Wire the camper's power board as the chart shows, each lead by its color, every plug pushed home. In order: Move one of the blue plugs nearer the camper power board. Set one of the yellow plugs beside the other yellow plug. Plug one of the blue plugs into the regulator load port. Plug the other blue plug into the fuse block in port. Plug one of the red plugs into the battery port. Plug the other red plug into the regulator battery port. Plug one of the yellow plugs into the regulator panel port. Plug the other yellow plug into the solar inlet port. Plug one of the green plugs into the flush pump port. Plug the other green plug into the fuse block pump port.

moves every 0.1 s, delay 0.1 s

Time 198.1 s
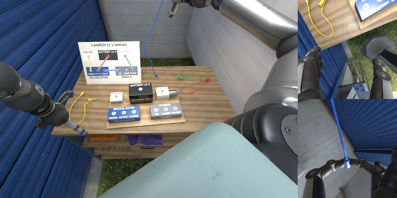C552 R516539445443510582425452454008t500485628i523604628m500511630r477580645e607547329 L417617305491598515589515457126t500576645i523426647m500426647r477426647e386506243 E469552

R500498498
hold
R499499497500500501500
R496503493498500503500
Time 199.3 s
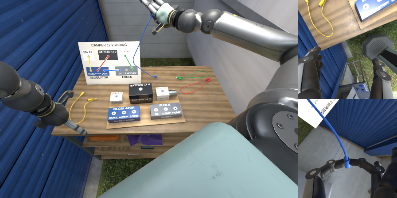C552 R500561419441515580457411485008t500485628i523604628m500511630r477580645e611551326 L417618305491598515589515457126t500576645i523426647m500426647r477426647e386506244 E469552

R475530460482502520500
R475532460482502520500
R477532460482503520500
R479532460481503520500
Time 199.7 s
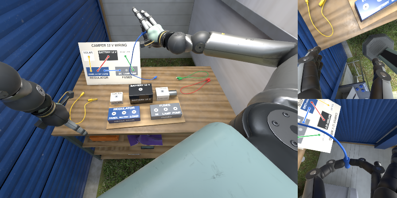C552 R491573404440518578482402509008t500485628i523604628m500511630r477580645e611553327 L417618305491598515589515457126t500576645i523426647m500426647r477426647e386506244 E469552

R480533460481503520500
R482534461481504519500e489507511
R484535461480504519500
R486534462480504520500
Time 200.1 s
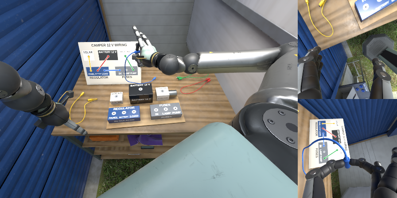C552 R482590385438524575516411542008t500485628i523604628m500511630r477580645e606557331 L417617306491598515589515457126t500576645i523426647m500426647r477426647e387506244 E469552

R489537462479504519500
R492538463479504518500
R494536464480505518500
R496537465480506518500e483525508
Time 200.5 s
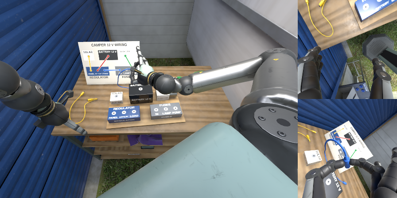C552 R479604371436529571539433563008t500485628i523604628m500511630r477580645e603563333 L417617306491598515589515457126t500576645i523426647m500426647r477426647e387506244 E469552

R496537465479506518500e482526507
R496540465478506518500e480531505
R496542467479506517500
R496540473482506514500
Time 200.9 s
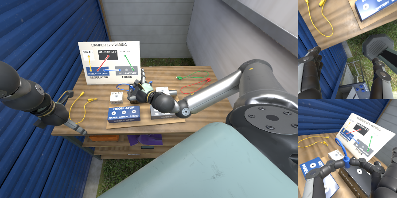C552 R478622356434535567559469575008t500485628i523604628m500511630r477580645e595574335 L417617306491598515589515457126t500576645i523426647m500426647r477426647e387506244 E469552

R496536480486505511500
R496531486490504508500
R497524491493503506500
R497516493496502504500e491509501
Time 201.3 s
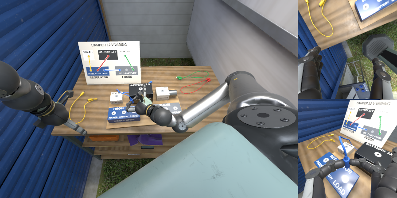C552 R476638348433537564568495573008t500485628i523604628m500511630r477580645e589588334 L417617306491598515589515457126t500576645i523426647m500426647r477426647e387506244 E469552

R498512495497501502500
R499507497498501502500
R500504497
hold
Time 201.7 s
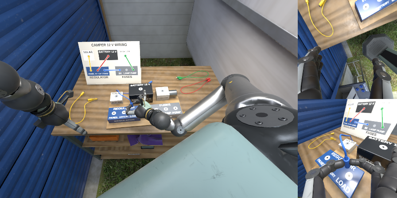C552 R476642347433538564569500572008t500485628i523604628m500511630r477580645e587590334 L417617306491598515589515457126t500576645i523426647m500426647r477426647e387506244 E469552

hold
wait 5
R500500499
hold
hold
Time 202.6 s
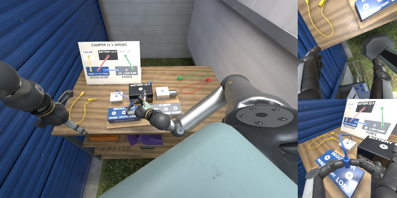C552 R476642347433538564569500573008t500485628i523604628m500511630r477580645e587591334 L417617306491598515589515457126t500576645i523426647m500426647r477426647e387506244 E469552

hold
R504508496503500505500
R507516495506500508500
R507517495505500506500
R503513497503500503500
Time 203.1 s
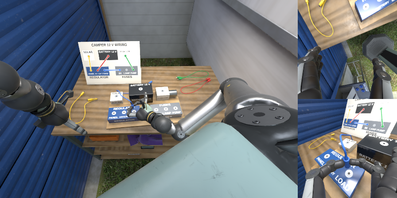C552 R477647346430530565569501573008t500485628i523604628m500511630r477580645e586596331 L417617306491598515589515457126t500576645i523426647m500426647r477426647e387506244 E469552

R501511498
R500509499
R500508500
R500507499
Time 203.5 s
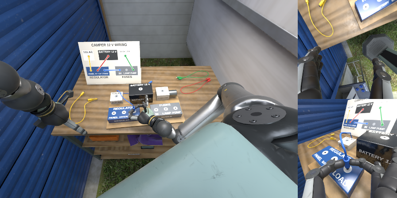C552 R478651346430527566569501573008t500485628i523604628m500511630r477580645e585598330 L417617306491598515589515457126t500576645i523426647m500426647r477426647e387506244 E469552

R500507498e495502501
R501508498e495502501
R502509498
R502510498
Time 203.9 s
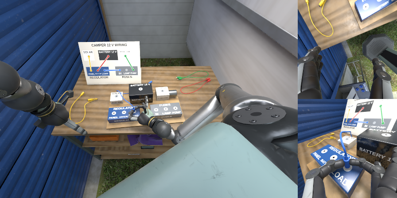C552 R478654346430526566569501573008t500485628i523604628m500511630r477580645e584599330 L417617306491598515589515457126t500576645i523426647m500426647r477426647e387506244 E469552

R502512498
R501511498
R502509498
R502509498499500499500
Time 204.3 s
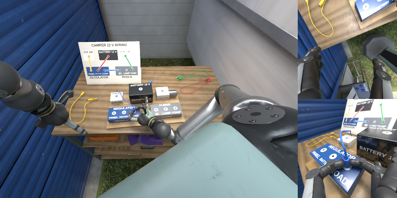C552 R477655346430526566569501573008t500485628i523604628m500511630r477580645e583600330 L417617306491598515589515457126t500576645i523426647m500426647r477426647e386506245 E469552

hold
hold
R501504498500500499500t500510495m500484490r500497501
R501500498500500500500t500503498m500494497r500499500
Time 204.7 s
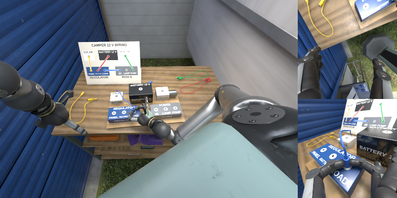C552 R477656346430526566569502572008t500485628i523604628m500511630r477579645e583600330 L417617306491598515589515457126t500576645i523426647m500426647r477426647e386506245 E469552

R501499498t500499500m500499500r500501500e505503495
R502498497m500501500r500502499e507502495
R507495492499499497500t500499500e509497496
R512490486499498494500t500499500m500501500e514490499
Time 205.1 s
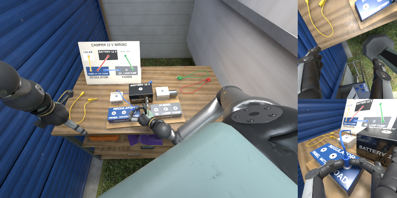C552 R478655345430527566569502572010t500484628i523604628m500512631r477580645e585601328 L417617306491598515589515457126t500576645i523426647m500426647r477426647e387506244 E469552

R521486479501495488500t500497500m500505500r500506497e523480499
R528484477504491483500t500494501i500499501m500507500r500513493e531471498
R526481487508488481500t500495501r500516490e534461500
R520479502510486482500t500497501m500504500r500513491
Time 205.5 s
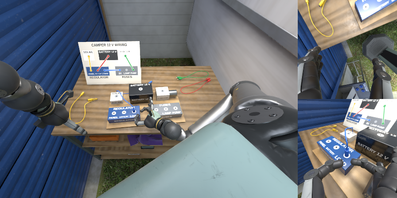C552 R488649337430539560560486579018t500481628i523603628m500516631r477587641e595593327 L417617306491598515589515457126t500576645i523426647m500426647r477426647e387506244 E469552

R510478518511488486500r500511492
R502478529510491489500r500508493
R499479534509493491500
R499479536508494492500r500502498
